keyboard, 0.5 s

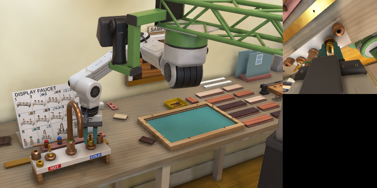R -179 767 1235, 0 100 0, 99 0 10, 26. Base. Camera 1670, 1 41 91, 100 -3 0

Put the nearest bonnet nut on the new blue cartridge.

> e2 z12
